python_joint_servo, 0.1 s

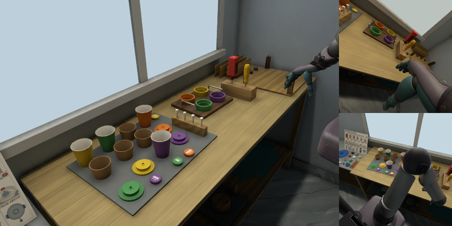R joints 21 26 -20 124 -87 -30 58, 429 -190 175, 0 0 -100, 100 0 0, 96, tips 15 -12 123, 21 106 124, 4 106 125, -13 107 122, -28 104 102. Torso joints 731. Base. Camera -129 781 645, 76 -43 -49, -52 -85 -5
arm.servo_j([0.370, 0.462, -0.343, 2.169, -1.511, -0.517, 1.016])
arm.gripper.move(0.096)
arm.move_thumb(0.015, -0.012, 0.123)
arm.move_index(0.021, 0.106, 0.124)
arm.move_middle(0.004, 0.106, 0.125)
arm.move_ring(-0.013, 0.107, 0.122)
arm.move_little(-0.028, 0.104, 0.102)
torso.move(0.731)
base.move(0.000, 0.000, 0.000)

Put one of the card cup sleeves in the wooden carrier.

arm.servo_j([0.371, 0.464, -0.344, 2.167, -1.513, -0.518, 1.017])
base.move(0.029, 0.042, 0.000)
